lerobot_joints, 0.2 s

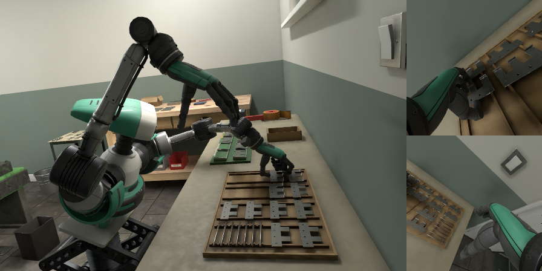R joints 160 49 -79 65 -92 109 -164, 554 -350 1174, -1 0 -100, 100 0 -1, 96, tips 15 -12 123, 21 106 124, 4 106 125, -13 107 122, -28 104 102. L joints 124 28 -86 85 65 -78 59, 698 54 862, 4 -1 -100, -100 0 -4, 27, tips 17 -18 106, 17 -76 108, 6 -44 74, -10 -40 66, -21 -39 59. Torso joints 61. Base. Camera 685 -961 1304, -22 94 -25, 97 20 -13
{"right_j1.pos": 159.7, "right_j2.pos": 48.9, "right_j3.pos": -78.5, "right_j4.pos": 64.5, "right_j5.pos": -92.3, "right_j6.pos": 109.3, "right_j7.pos": -164.0, "right_grip.pos": 100, "right_thumb_x.pos": 15.0, "right_thumb_y.pos": -12.0, "right_thumb_z.pos": 123.1, "right_index_x.pos": 21.1, "right_index_y.pos": 105.6, "right_index_z.pos": 124.2, "right_middle_x.pos": 3.9, "right_middle_y.pos": 106.3, "right_middle_z.pos": 125.3, "right_ring_x.pos": -12.5, "right_ring_y.pos": 106.7, "right_ring_z.pos": 121.6, "right_little_x.pos": -28.1, "right_little_y.pos": 104.4, "right_little_z.pos": 102.2, "left_j1.pos": 123.8, "left_j2.pos": 27.7, "left_j3.pos": -85.5, "left_j4.pos": 85.3, "left_j5.pos": 64.7, "left_j6.pos": -78.2, "left_j7.pos": 59.4, "left_grip.pos": 28, "left_thumb_x.pos": 16.6, "left_thumb_y.pos": -17.8, "left_thumb_z.pos": 106.5, "left_index_x.pos": 16.7, "left_index_y.pos": -76.0, "left_index_z.pos": 107.9, "left_middle_x.pos": 6.3, "left_middle_y.pos": -43.6, "left_middle_z.pos": 74.0, "left_ring_x.pos": -9.6, "left_ring_y.pos": -39.7, "left_ring_z.pos": 66.5, "left_little_x.pos": -21.0, "left_little_y.pos": -39.2, "left_little_z.pos": 59.4, "t1.pos": 60.6, "forward.pos": 0.0, "left.pos": 0.0, "turn_left.pos": 0.0}

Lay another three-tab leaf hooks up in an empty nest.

{"right_j1.pos": 159.7, "right_j2.pos": 48.9, "right_j3.pos": -78.5, "right_j4.pos": 64.5, "right_j5.pos": -92.3, "right_j6.pos": 109.3, "right_j7.pos": -164.0, "right_grip.pos": 100, "right_thumb_x.pos": 14.9, "right_thumb_y.pos": -12.0, "right_thumb_z.pos": 123.1, "right_index_x.pos": 21.1, "right_index_y.pos": 105.6, "right_index_z.pos": 124.3, "right_middle_x.pos": 3.9, "right_middle_y.pos": 106.3, "right_middle_z.pos": 125.3, "right_ring_x.pos": -12.6, "right_ring_y.pos": 106.7, "right_ring_z.pos": 121.6, "right_little_x.pos": -28.2, "right_little_y.pos": 104.3, "right_little_z.pos": 102.2, "left_j1.pos": 123.8, "left_j2.pos": 27.7, "left_j3.pos": -85.5, "left_j4.pos": 85.3, "left_j5.pos": 64.7, "left_j6.pos": -78.2, "left_j7.pos": 59.4, "left_grip.pos": 24, "left_thumb_x.pos": 16.5, "left_thumb_y.pos": -21.0, "left_thumb_z.pos": 105.8, "left_index_x.pos": 16.7, "left_index_y.pos": -72.0, "left_index_z.pos": 106.4, "left_middle_x.pos": 6.3, "left_middle_y.pos": -43.7, "left_middle_z.pos": 73.3, "left_ring_x.pos": -9.6, "left_ring_y.pos": -40.2, "left_ring_z.pos": 64.5, "left_little_x.pos": -20.9, "left_little_y.pos": -39.1, "left_little_z.pos": 57.9, "t1.pos": 60.6, "forward.pos": 0.0, "left.pos": 0.0, "turn_left.pos": 0.0}
